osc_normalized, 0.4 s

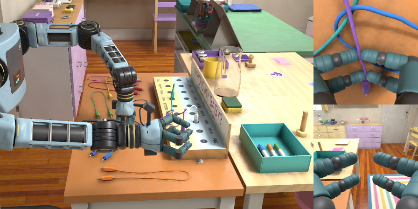R 642 -458 226, 100 0 0, 0 -100 0, 19, tips 19 -18 109, 19 18 109, -19 18 109, -19 -17 109. L 482 -4 -10, 0 1 -100, -22 -98 -1, 0, tips 19 1 107, 19 -16 105, -19 -8 107, -19 8 107. Base. Camera 461 -1283 696, 10 90 -42, 100 -9 2

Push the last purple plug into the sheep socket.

[0.002, 0.000, -0.002, 0.000, 0.000, 0.000, 0.66, 0.000, 0.000, 0.000, 0.000, 0.000, 0.000, 0.000, 0.000, 0.000, 0.000, 0.000, 0.000, 0.003, -0.002, 0.114, 0.000, 0.000, 0.000, 1.00, 0.000, 0.000, 0.000, 0.000, 0.000, 0.000, 0.000, 0.000, 0.000, 0.000, 0.000, 0.000, 0.000, 0.000, 0.000]
